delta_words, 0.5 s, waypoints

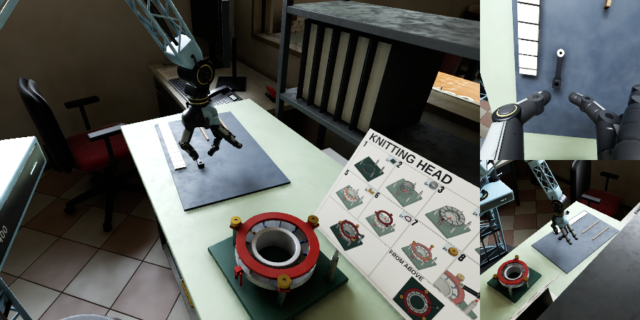R -125 556 850, 0 100 0, 89 0 45, 32, tips 0 -29 176, 30 125 157, 0 27 178, -30 122 159. Base. Camera 632, 0 57 82, 100 0 0

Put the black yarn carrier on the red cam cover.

R left 9 down 12 away 11 cw 5 close 1t500500500i500500500m500500500r500504496 B500500500
